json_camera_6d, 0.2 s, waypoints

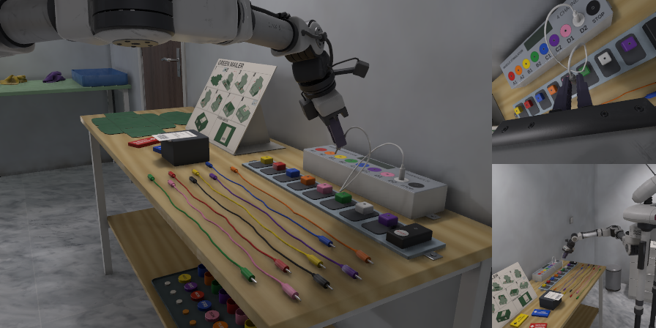R 192 -52 891, 40 75 52, 17 50 -85, 11. Base. Camera 368, 0 -96 -30
{"arm": {"position": [0.192, -0.052, 0.891], "rotation": [0.899, -0.433, -0.070, 0.173, 0.495, -0.851], "gripper": 0.011}, "base": [0.000, 0.000, 0.000]}

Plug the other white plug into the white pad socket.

{"arm": {"position": [0.208, -0.039, 0.874], "rotation": [0.819, -0.573, -0.009, 0.291, 0.428, -0.856], "gripper": 0.000}, "base": [0.001, 0.000, 0.000]}
